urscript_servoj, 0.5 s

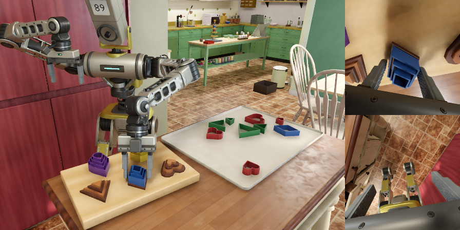R joints 127 36 -90 112 -54 98 -102, 325 -106 252, 0 0 -100, 0 -100 0, 110. L joints 103 34 -114 66 95 -65 -140, 626 263 60, 31 5 -95, -13 99 1, 61. Torso joints 401. Base. Camera 1267 469 546, -91 -14 -40, -16 99 1
servoj([2.2147, 0.6267, -1.5726, 1.9474, -0.9427, 1.7179, -1.7727]) # right
rq_move(0) # right
servoj([1.7997, 0.5896, -1.9934, 1.1590, 1.6543, -1.1366, -2.4464]) # left
rq_move(114) # left
set_torso([0.401])
set_base([0.000, 0.000, 0.0000])

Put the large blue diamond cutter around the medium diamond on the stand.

servoj([1.8270, 0.5929, -1.9746, 1.1580, 1.6621, -1.1757, -2.4569]) # left
rq_move(122) # left
set_base([0.000, 0.000, 0.0001])
